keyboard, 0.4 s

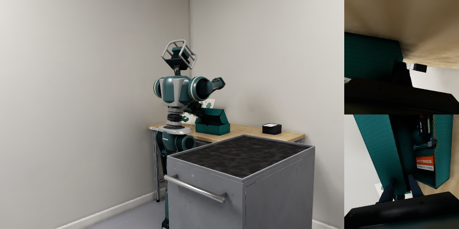R 262 356 2454, 61 50 62, -35 87 -36, 37. L 353 484 2577, 53 46 -71, 80 0 60, 0. Base. Camera 533, 0 14 99, 100 3 0

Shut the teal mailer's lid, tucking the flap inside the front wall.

R> d1 f2 w2 i1 l2 x9
